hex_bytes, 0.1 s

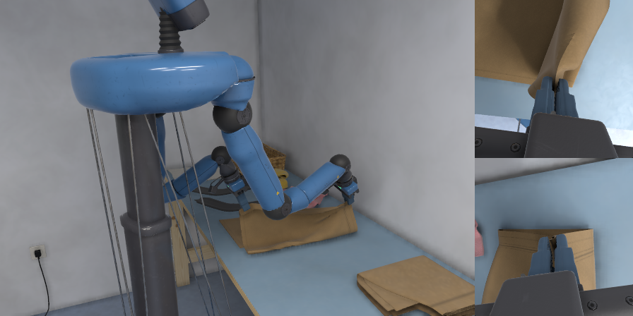R 419 647 1572, 29 83 48, 48 31 -82, 8. L 0 617 1480, 35 93 8, 33 -5 -94, 6. Base. Camera 788, -1 28 96, 100 5 0

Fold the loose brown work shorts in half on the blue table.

800800800800800800EF6800800800800800800EFB800800800
